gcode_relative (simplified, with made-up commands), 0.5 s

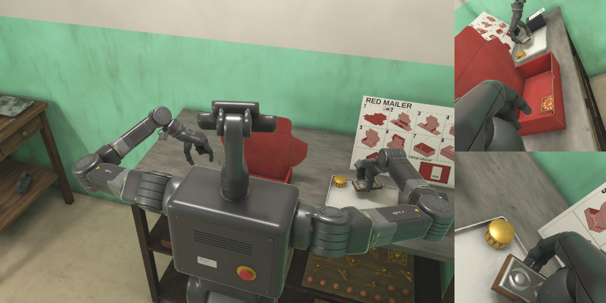R 589 -308 897, 0 0 -100, 89 46 0, 46, tips 15 15 124, 23 76 125, 6 76 125, -10 42 56, -22 42 51. L 418 276 994, -2 -19 -98, -34 92 -18, 36, tips 15 -11 125, 15 -82 125, 6 -43 74, -10 -40 66, -21 -39 59. Base. Camera -693 -244 1944, 75 28 -60, 33 -94 -3

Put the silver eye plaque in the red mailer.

T1 G91 G1 X-41.0 Y78.1 Z41.9 A0.1 B-0.3 C14.8 S31.6
T2 G91 G1 X0.0 Y0.0 Z0.0 A0.0 B0.0 C0.0 S36.0
